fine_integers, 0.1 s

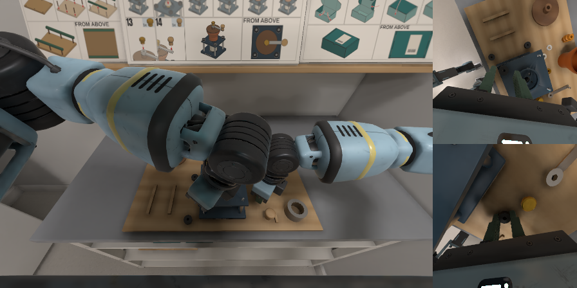R 404 -145 878, -1 0 -100, 80 -60 0, 22. L 353 30 1011, 20 30 -93, 84 -55 0, 37. Base. Head 0 46. Camera 176 0 1352, 70 0 -72, 0 -100 0
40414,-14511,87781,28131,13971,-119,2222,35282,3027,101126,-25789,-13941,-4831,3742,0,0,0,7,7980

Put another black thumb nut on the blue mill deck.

40437,-14502,87922,28134,13974,-88,0,35234,2822,101598,-22652,-18433,-3637,3799,-2,-6,0,7,7959
